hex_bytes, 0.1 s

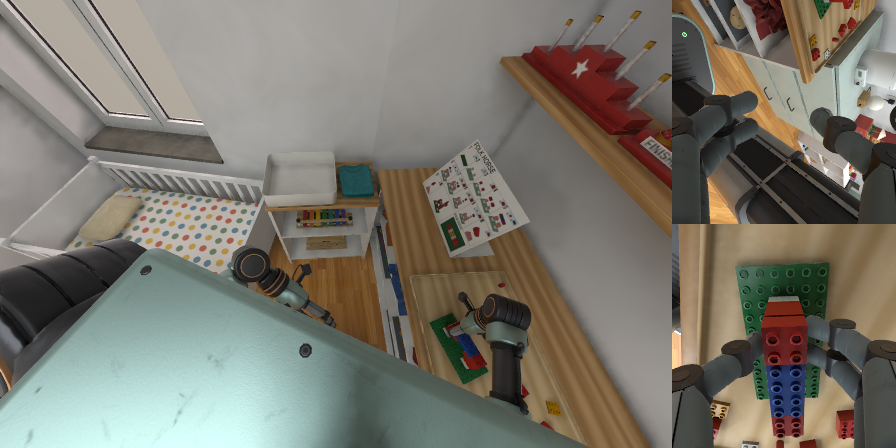R 392 779 105, 1 100 -1, 93 -1 37, 25, tips 0 -21 145, 12 22 146, -12 21 146. L -31 596 97, 63 68 -37, 62 -73 -30, 39, tips 0 29 146, 12 -28 147, -12 -28 147. Base. Camera 868, 0 84 54, 100 0 0

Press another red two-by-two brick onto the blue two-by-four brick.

800800800800800800EAC800800800800800800800800800800800800800800800B05800800800800800800800800800800800800
